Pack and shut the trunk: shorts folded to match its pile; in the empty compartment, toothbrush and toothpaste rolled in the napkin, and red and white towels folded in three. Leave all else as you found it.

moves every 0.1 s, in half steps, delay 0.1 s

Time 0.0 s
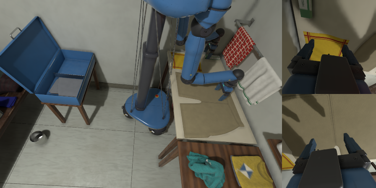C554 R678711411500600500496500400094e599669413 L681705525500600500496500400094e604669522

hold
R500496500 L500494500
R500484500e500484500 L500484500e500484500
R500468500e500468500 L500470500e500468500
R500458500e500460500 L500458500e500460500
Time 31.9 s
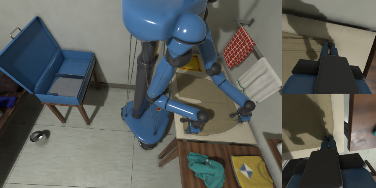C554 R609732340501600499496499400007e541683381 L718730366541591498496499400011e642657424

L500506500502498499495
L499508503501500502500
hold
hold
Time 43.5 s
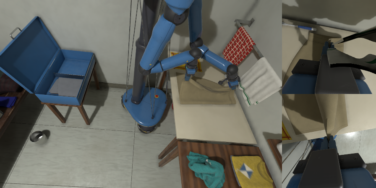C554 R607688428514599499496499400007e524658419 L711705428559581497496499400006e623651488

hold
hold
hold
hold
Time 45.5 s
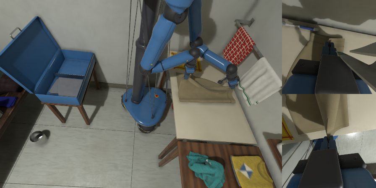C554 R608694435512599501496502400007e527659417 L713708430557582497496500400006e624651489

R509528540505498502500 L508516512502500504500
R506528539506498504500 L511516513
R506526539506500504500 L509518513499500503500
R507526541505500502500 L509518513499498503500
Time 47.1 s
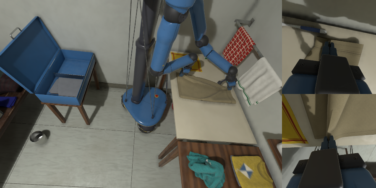C554 R613723469497599517496517401007e546662421 L720725440547588498497500400006e634646488

R500538527 L504516504
R498524514 L503508501
hold
hold
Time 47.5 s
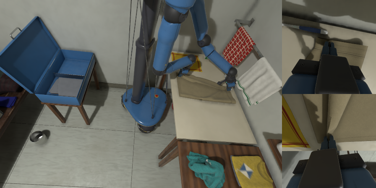C554 R614729474496598517496517402007e549662422 L721728440547588499496500400006e636644487

hold
R500500500501498502500
hold
R498500501500500500540 L501502502499500498540
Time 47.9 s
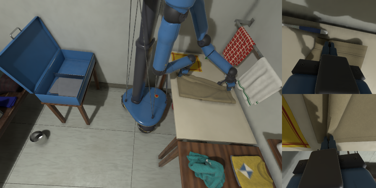C554 R614729474495598517497517402007e549662422 L721728440547588499496500400006e636645487

R498500501500500500540 L502502504499500498540
R499500503501500502540 L500500504500500500540
R500498504501500502540 L500500504500500500540
R500498504500500500540 L503502505500500500540
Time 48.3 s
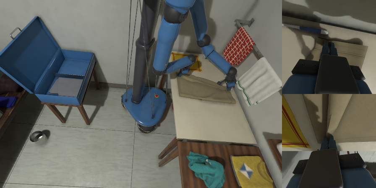C554 R614729474495598518496517402021e549662422 L721728441547588498496500400021e636645488

R500498504500500500532 L500500504500500500531
L499500503
L499500503
hold
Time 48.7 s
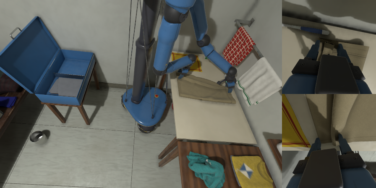C554 R614729475495598518496517402060e550662422 L721728442547588498496500400060e636645488

hold
hold
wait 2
R501498511506500499500 L498500510
R502494521513500498500 L499500521
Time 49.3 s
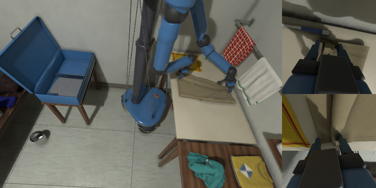C554 R614729475495598518496518402060e549662422 L721728442547588498496500400060e635646489

R504490525513500500500 L502500526
R504490525513500500500 L501498524
R502492526513500498500 L499498525
R500494527513500498500 L502498526
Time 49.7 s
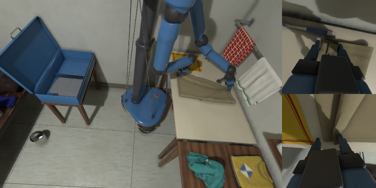C554 R615727481496596528496528404060e549662422 L721728448547588498496500400060e633649493

R500494527512500501500 L502498526
R502494526512500501500 L499496525
R501494529513500498500 L502496526
R502496530513500498500 L502498526
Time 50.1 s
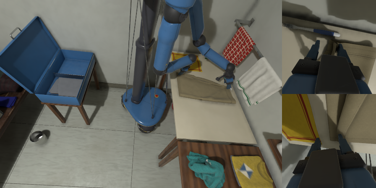C554 R615726486496593535496535407060e550662423 L722727453547588498496500400060e631651496

R499496530513500500500 L502496526
R500496527513500500500 L499496525
R501498515509500500500 L500498513
R501498506
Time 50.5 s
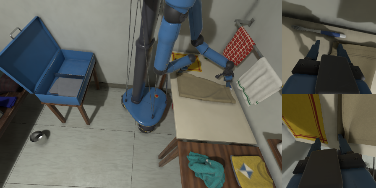C554 R615725492496589544497544410060e551662423 L722727459547588498496500400060e629653499

L500500500
hold
hold
R500466496500500500490 L476470501500500500490
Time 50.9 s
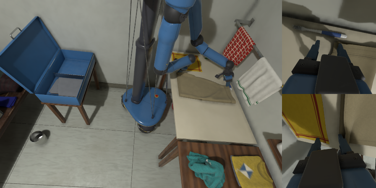C554 R615725493496589546497546411060e551662423 L722727459547588498496500400060e629653499

R498436487 L453446504500502500500
R495450467495494498500 L443456506502512504500
R493478445489488496500 L444476508504524507500
R494490438487486496500 L446486509504530509500
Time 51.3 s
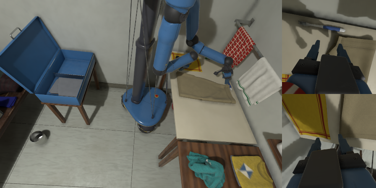C554 R614715488496590543500543410050e548662421 L712718460545589496490501401049e617658505

R496490437487486497500 L449488510504530509500
R495490436487486497500 L449488510503530510500
R493490436487486496500 L447488511504530512500
R493490436485486496500 L445486512505530511500
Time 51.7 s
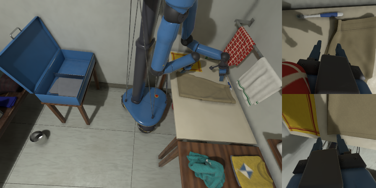C554 R613713474495594535511535407050e543662419 L700715462537592489467502406050e610660511

R494490438485486496500 L445486512504530509500
R494490438487484496500 L447488511503528510500
R495490436487486497500 L447488511503528510500
R495488436487486497500 L447486511504530509500
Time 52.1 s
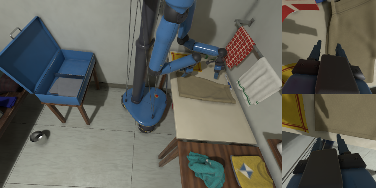C554 R612711460494597524523525406050e540661419 L688712464527595484446501416050e603661515

R495488440487486496500 L449486510504530509500
R496492453489484496500 L453490510505530506500
R496496466494482496500 L458494510504530504500
R497496472497482495500 L460496509504530503500
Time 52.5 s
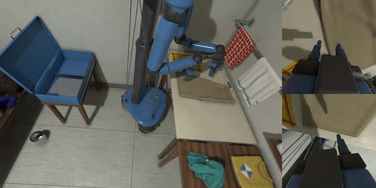C554 R611709449494598517533518407050e538661419 L678710467519597483430501429050e599662517

R497496472497482495500 L460494509504530500500
R498496474497480495500 L460494509505528502500
R498496474497480495500 L460496509505530502500
R496496475498482496500 L459496507505530502500
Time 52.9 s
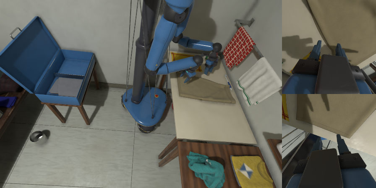C554 R611708442497599514548514414050e534661420 L668708469513598482414502449050e593662521

R496494473496482497500 L458494510505530502500
R497494472496482496500 L460494509505530502500
R498496474497482495500 L460496509504530503500
R498496474497482495500 L460496509503530501500
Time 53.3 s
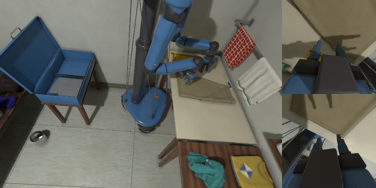C554 R610707437498599512559511420050e533660420 L660707471509598484405503469050e589662524

R497496472497480495500 L460494509504530500500
R498496474497480495500 L460494509505530502500
R498494474498482496500 L458494510505528502500
R497494472498482496500 L461494511505528502500
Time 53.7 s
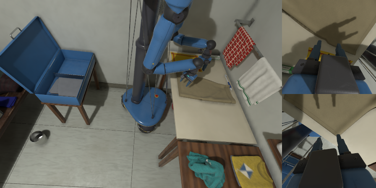C554 R609706430500599510572507431050e530660422 L650706473504599486400503495050e583661528

R497496472497482495500 L461496511504530503500
R498496474497482495500 L460494509504530503500
R496496475497482495500 L458494510505530502500
R496496475496482496500 L461494511504530500500
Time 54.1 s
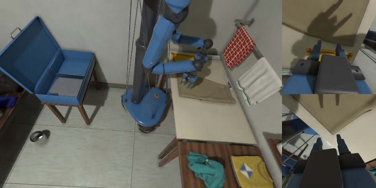C554 R609705424502600509581503442050e528660424 L641705475499599489402501518050e580660532

R499496476496482497500 L464496509504528500500
R499496485499490498500 L479498506503518501500
hold
L500498500
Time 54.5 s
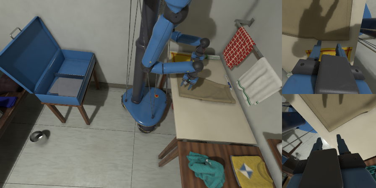C554 R608704420504600508587501450050e528659425 L635704477498600492406501534050e578659535

hold
B500500501
B499496509
B499489523
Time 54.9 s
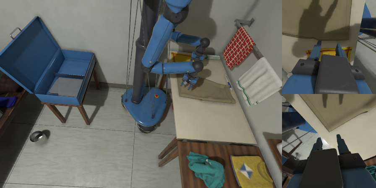C554 R609704420504600508587501451050e528659424 L635704477498600492406501533050e577659535

B499481538
B499474551
L497500495 B499469560
B499467566
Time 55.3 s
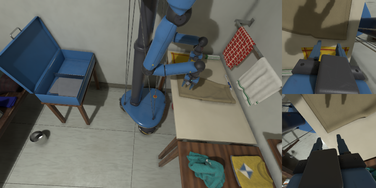C554 R612704420503600508593501462050e532659411 L630704480499600491402501521050e564659528

B499468566
B499470562
B500474554
B500480542
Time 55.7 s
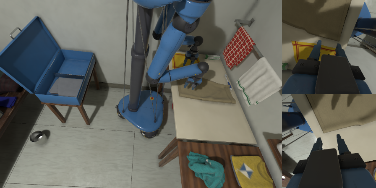C554 R616704419501600509598501479050e538659399 L623704481500600491400501503050e552659519

B499487527
B499495511
hold
hold
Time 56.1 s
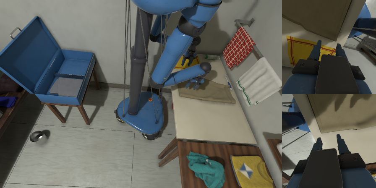C554 R619704419500600509599501488050e543659393 L620704481501600492400501494050e546659514

hold
hold
hold
R495528503497496499494 L495526489504504500494
